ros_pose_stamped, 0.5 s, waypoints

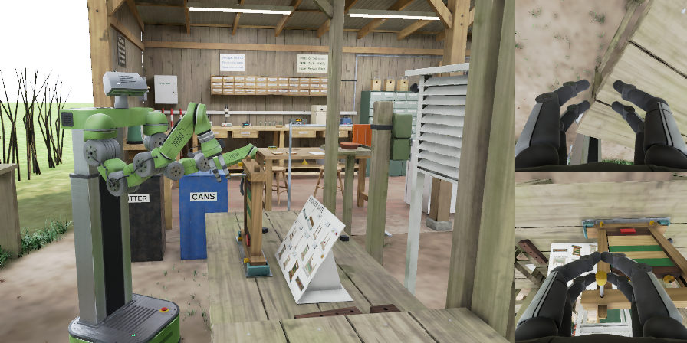R 656 -201 1070, 33 20 -92, -49 87 1, 0, tips 18 -6 146, 18 7 146, -18 15 147, -18 -15 147. L 413 620 802, -2 -7 -100, 82 -57 2, 34, tips 18 25 147, 18 -25 147, -18 -25 147, -18 25 146. Base. Camera 1330 -1566 1364, -36 92 -18, 93 37 1
right_pose: {position: {x: 0.6561, y: -0.2005, z: 1.0698}, orientation: {x: -0.250, y: 0.949, z: 0.054, w: 0.187}}
right_gripper: {position: 0.0000}
right_thumb: {thumb_x: 0.0184, thumb_y: -0.0062, thumb_z: 0.1459}
right_index: {index_x: 0.0184, index_y: 0.0068, index_z: 0.1458}
right_middle: {middle_x: -0.0184, middle_y: 0.0146, middle_z: 0.1466}
right_ring: {ring_x: -0.0184, ring_y: -0.0151, ring_z: 0.1467}
left_pose: {position: {x: 0.4132, y: 0.6202, z: 0.8025}, orientation: {x: 0.885, y: 0.465, z: -0.026, w: 0.026}}
left_gripper: {position: 0.0339}
left_thumb: {thumb_x: 0.0185, thumb_y: 0.0249, thumb_z: 0.1466}
left_index: {index_x: 0.0184, index_y: -0.0250, index_z: 0.1470}
left_middle: {middle_x: -0.0184, middle_y: -0.0253, middle_z: 0.1469}
left_ring: {ring_x: -0.0184, ring_y: 0.0251, ring_z: 0.1464}
base: {forward: 0.0000, left: 0.0000, turn_left: 0.000}

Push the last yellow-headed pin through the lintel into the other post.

right_pose: {position: {x: 0.6708, y: -0.1913, z: 1.0707}, orientation: {x: -0.254, y: 0.949, z: 0.051, w: 0.178}}
right_thumb: {thumb_x: 0.0184, thumb_y: -0.0043, thumb_z: 0.1450}
right_index: {index_x: 0.0184, index_y: 0.0033, index_z: 0.1442}
right_middle: {middle_x: -0.0184, middle_y: 0.0091, middle_z: 0.1448}
right_ring: {ring_x: -0.0184, ring_y: -0.0089, ring_z: 0.1448}
left_pose: {position: {x: 0.4135, y: 0.6202, z: 0.8023}, orientation: {x: 0.885, y: 0.465, z: -0.027, w: 0.026}}
left_gripper: {position: 0.0341}
left_thumb: {thumb_x: 0.0183, thumb_y: 0.0251, thumb_z: 0.1463}
left_index: {index_x: 0.0184, index_y: -0.0254, index_z: 0.1465}
left_middle: {middle_x: -0.0184, middle_y: -0.0252, middle_z: 0.1470}
left_ring: {ring_x: -0.0184, ring_y: 0.0253, ring_z: 0.1463}
base: {forward: 0.0001, left: -0.0002, turn_left: 0.000}
